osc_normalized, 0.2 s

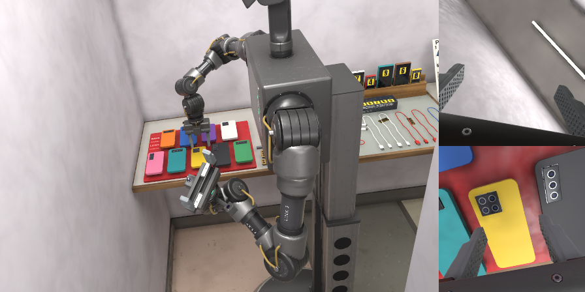R 351 -458 923, 1 -1 -100, -100 5 -1, 64. L 318 329 1371, 6 55 83, -52 -70 50, 110. Base. Camera 241 1082 1972, 2 -82 -57, -99 7 -13

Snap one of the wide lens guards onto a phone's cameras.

[-0.328, 0.001, 0.001, -0.001, 0.006, -0.020, -0.17, 0.000, 0.000, 0.000, 0.000, 0.000, 0.000, -1.00, 0.000, 0.000, 0.000]
